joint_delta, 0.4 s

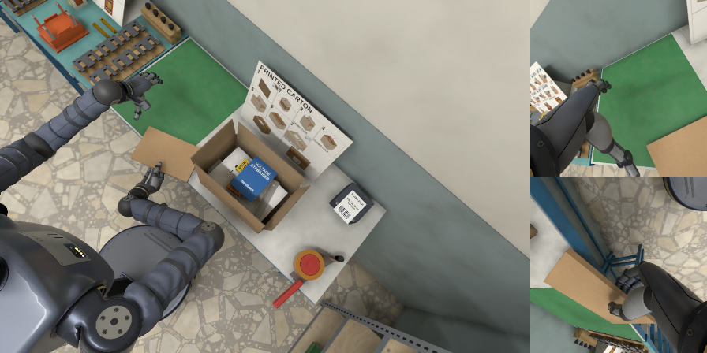R joints 55 8 -114 99 -2 -73 -80, 449 85 858, 93 37 -8, -8 -3 -100, 26, tips 15 26 125, 21 67 125, 4 68 125, -12 70 121, -28 69 109. L joints 35 24 -24 102 16 -92 37, 603 224 1000, 0 -2 -100, -98 -20 0, 96, tips 15 36 106, 21 -130 107, 4 -130 108, -13 -131 104, -31 -125 84. Torso joints 786. Base. Camera 314 -335 1969, 30 6 -95, 56 -82 13

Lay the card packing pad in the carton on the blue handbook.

R500499501498501501499485t500508500i500492500m500492500r500493500l500492500 Lt500500500i500501500m500500500r500500500l500500500 B500500500
